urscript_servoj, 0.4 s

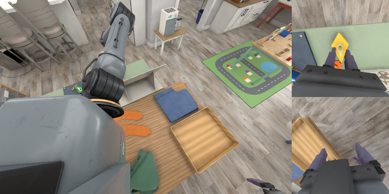R joints 41 -13 9 79 -36 -115 34, 628 -159 222, 14 2 -99, -2 -100 -2, 94. L joints 129 74 99 79 45 18 29, -48 761 83, 0 0 -100, 99 14 1, 30. Torso joints 547. Base. Head 86 63. Camera 165 63 780, 3 45 -89, 100 -7 0
servoj([0.7148, -0.2183, 0.1527, 1.3789, -0.6252, -2.0051, 0.5893]) # right
rq_move(0) # right
servoj([2.2589, 1.2831, 1.7316, 1.3778, 0.7798, 0.3162, 0.5064]) # left
rq_move(175) # left
set_torso([0.547])
set_base([0.000, 0.000, 0.0000])
set_head([1.4994, 1.0987])

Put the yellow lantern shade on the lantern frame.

servoj([2.2575, 1.3159, 1.7741, 1.3551, 0.7352, 0.3173, 0.4879]) # left
